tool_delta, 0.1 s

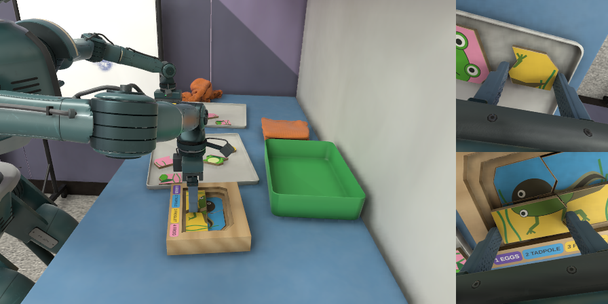R -75 449 710, 0 100 -2, 11 -2 -99, 86. L -243 479 1391, 1 100 0, -100 1 3, 60. Base. Camera 498, 1 42 91, 100 -3 0

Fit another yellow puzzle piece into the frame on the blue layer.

R500500502502500500491 L500500500500500500491 B500500500
